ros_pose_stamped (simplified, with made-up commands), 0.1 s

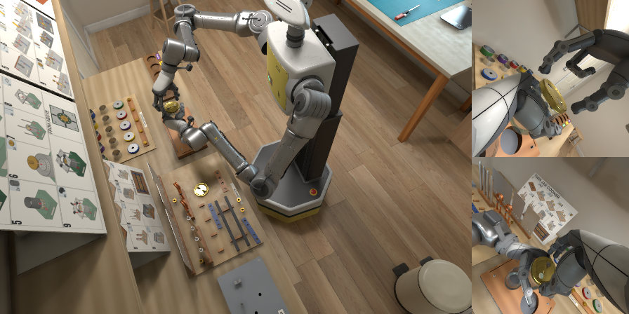R 577 -90 1088, -1 5 -100, 87 50 1, 67, tips 12 11 134, 25 94 136, 7 95 135, -11 43 71. L 572 -131 1029, -25 -96 -8, -97 25 1, 22, tips 13 -14 135, 25 -57 127, 5 -48 126, -12 -56 126. Base. Camera 495 854 2061, -9 -51 -85, -95 31 -8
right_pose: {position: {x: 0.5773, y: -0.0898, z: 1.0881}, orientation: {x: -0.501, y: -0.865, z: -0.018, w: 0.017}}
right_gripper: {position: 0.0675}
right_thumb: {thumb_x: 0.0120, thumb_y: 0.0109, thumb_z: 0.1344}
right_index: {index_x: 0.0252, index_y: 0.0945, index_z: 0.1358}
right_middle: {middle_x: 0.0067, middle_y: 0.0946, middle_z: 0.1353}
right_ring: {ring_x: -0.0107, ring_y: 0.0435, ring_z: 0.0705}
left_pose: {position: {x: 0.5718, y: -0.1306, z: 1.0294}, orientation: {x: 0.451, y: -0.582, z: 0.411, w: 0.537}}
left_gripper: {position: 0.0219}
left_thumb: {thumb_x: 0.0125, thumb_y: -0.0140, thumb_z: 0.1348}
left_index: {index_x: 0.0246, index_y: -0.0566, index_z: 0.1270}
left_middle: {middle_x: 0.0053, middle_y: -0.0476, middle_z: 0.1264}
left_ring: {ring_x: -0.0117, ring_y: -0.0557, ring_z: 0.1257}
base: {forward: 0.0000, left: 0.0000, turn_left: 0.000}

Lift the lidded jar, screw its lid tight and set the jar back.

right_pose: {position: {x: 0.5770, y: -0.0895, z: 1.0795}, orientation: {x: -0.495, y: -0.869, z: -0.018, w: 0.019}}
right_gripper: {position: 0.0738}
right_thumb: {thumb_x: 0.0114, thumb_y: 0.0049, thumb_z: 0.1343}
right_index: {index_x: 0.0252, index_y: 0.0972, index_z: 0.1353}
right_middle: {middle_x: 0.0067, middle_y: 0.0973, middle_z: 0.1352}
right_ring: {ring_x: -0.0106, ring_y: 0.0434, ring_z: 0.0719}
left_pose: {position: {x: 0.5720, y: -0.1302, z: 1.0295}, orientation: {x: 0.451, y: -0.582, z: 0.411, w: 0.537}}
left_gripper: {position: 0.0065}
left_thumb: {thumb_x: 0.0160, thumb_y: -0.0359, thumb_z: 0.1337}
left_index: {index_x: 0.0231, index_y: -0.0497, index_z: 0.1247}
left_middle: {middle_x: 0.0052, middle_y: -0.0408, middle_z: 0.1226}
left_ring: {ring_x: -0.0115, ring_y: -0.0492, ring_z: 0.1230}
